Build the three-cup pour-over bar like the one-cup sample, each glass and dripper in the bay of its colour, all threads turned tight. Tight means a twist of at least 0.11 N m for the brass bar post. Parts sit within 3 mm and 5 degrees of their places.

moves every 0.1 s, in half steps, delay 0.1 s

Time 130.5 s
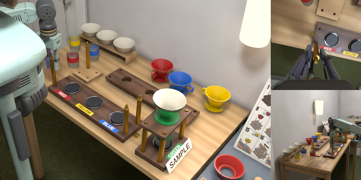C539 R427697524500600500593500464026e345652488

R500500500500384500500e504456476
R500500500500382500500e504472484
R500500500500384500500e501494496
R500500500500384500500e496506501
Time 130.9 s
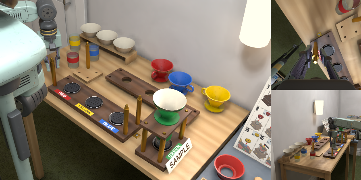C539 R427697524500600500589500545026e347642484

R502500499500386500500e498500499
R500500500500384500500e499500498
R499500498500382500500e498506501
R500500500500382500500e498500499
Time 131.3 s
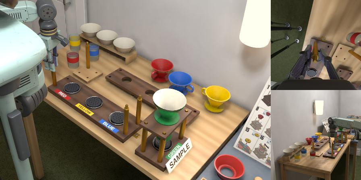C539 R427697523500600500539500592026e347642483

R500500500500382500500e500498500
R500500500500384500500e501492496
R500500500500384500500e501494496
R500500500500382500500e501504502
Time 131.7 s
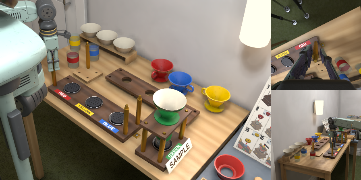C539 R427697523500600500449500586026e346642483

R500500500500382500500e500500500
R500500500500382500500e502498499
R499500498501382502500e499504502
R502500499500382500500e500500500
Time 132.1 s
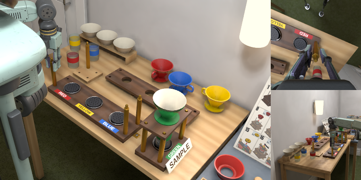C539 R427697523500600500405500531026e347641483

R500500500500382500500e499498498
R500500500500384500500e499504502
R500500500500386500500e500500500
R500500500500384500500e501496498
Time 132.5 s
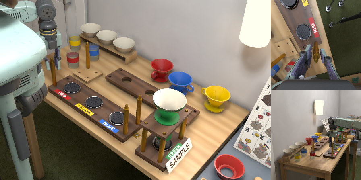C539 R427697523500600500419500442026e346642483

R499500498500384500500e501504502
R500500500500384500500e500500500
R500500500500390500500e500500500
R500500500500430500500
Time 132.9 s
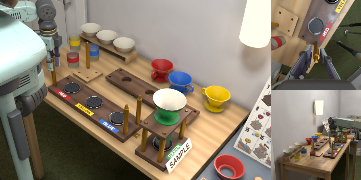C539 R427697523500600500478500403026e346642483

R500500500500470500500
R500500500
R500500500500500500474
hold
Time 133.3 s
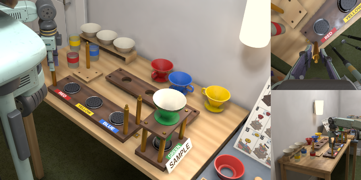C539 R427697523500600500509500400026e347641483

hold
hold
hold
hold
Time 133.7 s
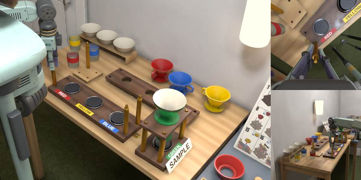C539 R427697523500600500509500400017e347641482

hold
hold
R501500502500546500500e495532518
R501500502500592500500
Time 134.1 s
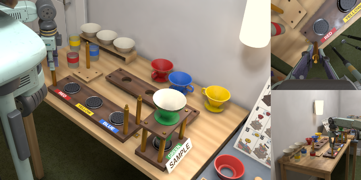C539 R427697523500600500507500400016e347641482

R501500502500616500500
R501500502500618500500e497536519
R501500502500618500500e499520511
R501500502500618500500e499506502
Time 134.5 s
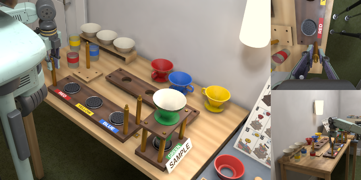C539 R427697523500600500441500419016e345651488

R501500502500618500500e501502502
R501500502500618500500e501506504
R501500502500620500500e500500500
R501500502500620500500e501504502
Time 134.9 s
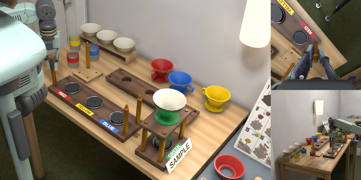C539 R427697523500600500400500498016e345652488

R502500501500620500500e501500502
R502500501500618500500e499494498
R502500501500620500500e500496500
R502500501500618500500e500498500
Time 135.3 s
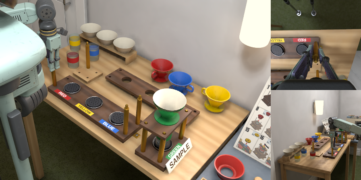C539 R427697523500600500432500573016e345652488

R502500501500618500500e500498500
R502500501500620500500e501504504
R502500499500618500500e501502502
R502500499499620498500e501506502
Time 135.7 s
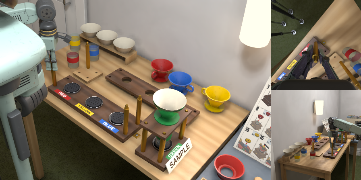C539 R427697523499600500508500600016e345652489

R502500499499618498500e499500498
R502500499500618500500e501490496
R500500500500616500500e502496499
R500500500500616500500e501504502
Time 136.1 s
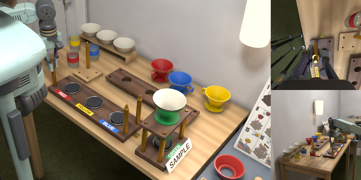C539 R427697523500600500579500561016e345652488

R500500500500620500500e500502500
R500500500500616500500e501506504
R500500500500616500500e500500500
R500500500500618500500e502512508
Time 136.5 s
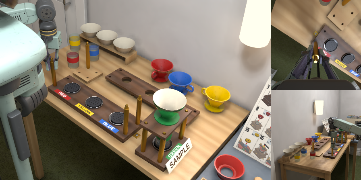C539 R427697523500600500599500483016e345653488

R500500500500616500500
R500500500500612500510e504552528
R501500502500572500500
R500500500
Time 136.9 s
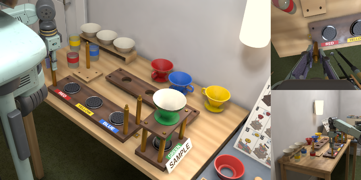C539 R427697523500600500563500423018e345659492

hold
hold
hold
R500500500500454500500
R500500500500408500500e498452476
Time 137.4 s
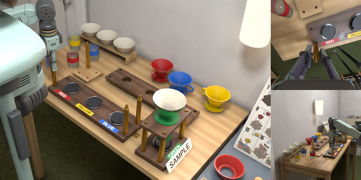C539 R427697523500600500555500417026e346660493

R500500500500386500500
R500500500500382500500e501434465
R500500500499382498500
R500500500500382500500
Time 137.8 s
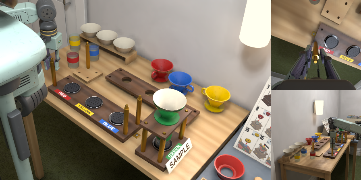C539 R427697523500600500596500471026e346650487

R500498500500382500500e503470482
R500500500500384500500e498494494
R500500500501384498500e497504497
R500500500500382500500e498502501
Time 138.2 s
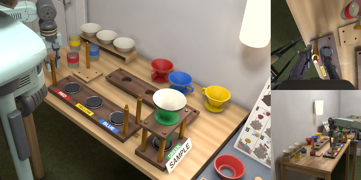C539 R427697523500600500580500560026e346642483

R500500500500382500500e501502502
R500500500500384500500e501502502
R500500500500382500500e500502500
R500500500500382500500e500502500
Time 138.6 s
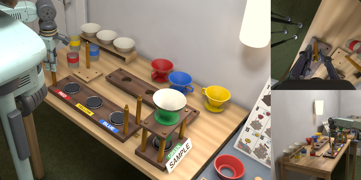C539 R427697523500600500510500599026e346642483

R500500500500384500500e500500500
R500500500500382500500e500500500
R500500500500384500500e500500500
R500500500500384500500e500500500
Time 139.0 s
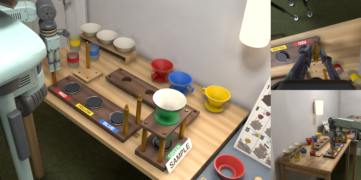C539 R427697523500600500441500581026e346642483

R500500500500384500500e501500502
R500500500500384500500e501502502
R500500500500384500500e501492496
R500500500500384500500e501496498
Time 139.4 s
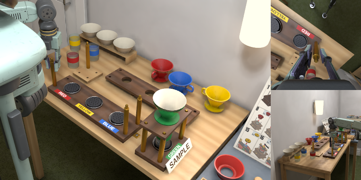C539 R427697523500600500401500511026e346643483

R500500500500382500500e501502502
R500500500500384500500e499498498
R500500500500382500500e500498500
R500500500500382500500e501492496
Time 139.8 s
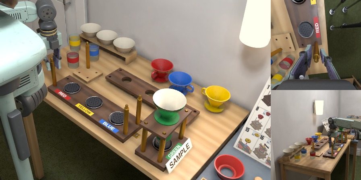C539 R427697523500600500431500427026e346642483

R500500500500382500500e501496498
R500500500500390500500e499508504
R500500500500428500500e496516509
R500500500500472500500
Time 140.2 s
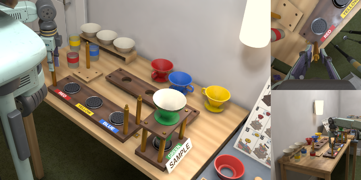C539 R427697523500600500503500400026e346642483

hold
R500500500500500500474
hold
hold
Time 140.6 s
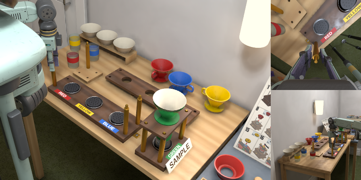C539 R427697523500600500508500400024e346643484

hold
hold
hold
hold
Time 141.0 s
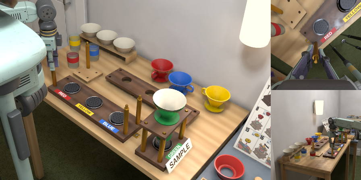C539 R427697523500600500508500400017e346643484

hold
R501500502500546500500
R501500502500592500500
R501500502500616500500
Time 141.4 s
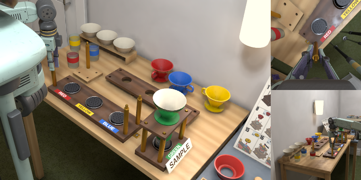C539 R427697523500600500498500400016e346644484

R501500502500618500500e497538519
R501500502500618500500e496522509
R501500502499618498500e498508501
R501500502499620498500e498494494
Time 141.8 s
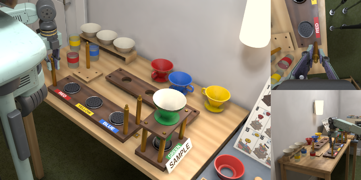C539 R427697523499600500419499442016e345652489

R501500502500618500500e500498500
R501500502502618499500e500500500
R501500502502618499500e499500498
R502500501499618498500e501504502
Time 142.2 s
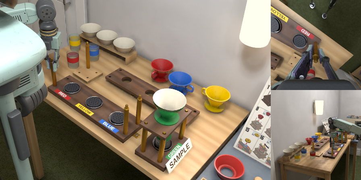C539 R427698523499600500402500521016e345652489

R502500501499618498500e500502500
R502500501499618498500e501504502
R502500501499616498500e501502502
R502500501499618498500e499494496
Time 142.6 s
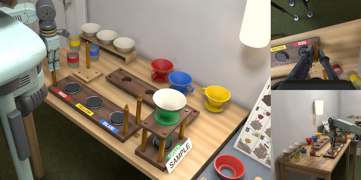C539 R427698523499600500449500586016e345652489

R502500501499620498500e499498498
R502500499499620498500e499500498
R502500499500618500500e498500499
R502500499500618500500e499504502
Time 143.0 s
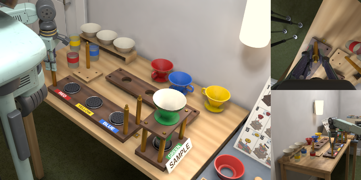C539 R427698523500600500529500596016e345652488

R502500499500618500500e498502501
R502500499499618498500e498506501
R500500500499616498500e499502498
R500500500500618500500e500500500
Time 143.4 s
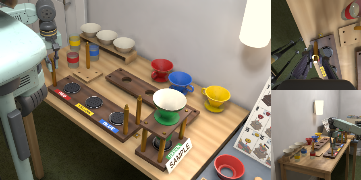C539 R427698523500600500590500543016e345653489

R500500500500616500500e502496499
R500500500500620500500e499496498
R500500500500618500500e500516508
R500500500500618500500
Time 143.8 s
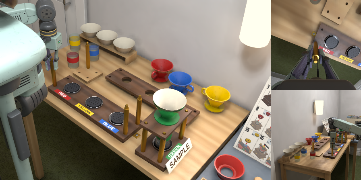C539 R427698523500600500596500472016e345652488

R500500500500612500510
R500500500500574500500
R500500500
hold
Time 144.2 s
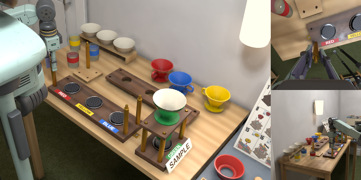C539 R427698523500600500554500416022e346662493

R500500500500500500500
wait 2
R500500500500454500500e496472485
R500500500500408500500
R500500500500382500500e497434466
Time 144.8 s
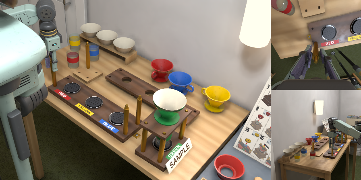C539 R427698523500600500560500420026e346660493

R500500500500382500500
R500500500500384500500
R500498500500382500500e505438465
R500498500502382499500e504462478
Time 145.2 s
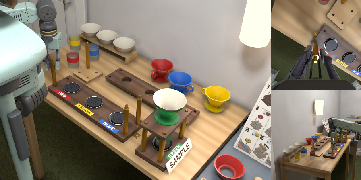C539 R427698523499600500600501501026e346647486

R498500501502382499500e500492492
R500500500499384498500e499500496
R500500500499384498500e499502498
R500500500500382500500e499506502
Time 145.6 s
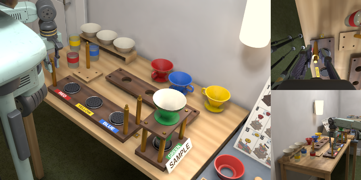C539 R427698523500600500567500574026e346642483

R500500500500382500500e500500500
R500500500500382500500e502498501
R500500500500382500500e501504504
R500500500500382500500e500500500
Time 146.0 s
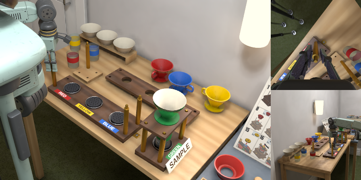C539 R427698523500600500490500600026e346642483

R500500500500382500500e500500500
R500500500500384500500e501492496
R500500500500382500500e501496498
R500500500500382500500e501504502
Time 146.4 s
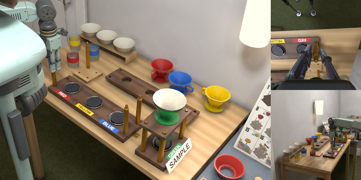C539 R427698523500600500420500560026e346642483

R500500500500382500500e500500500
R500500500500382500500e502496499
R500500500500384500500e501504504
R500500500500382500500e500500500
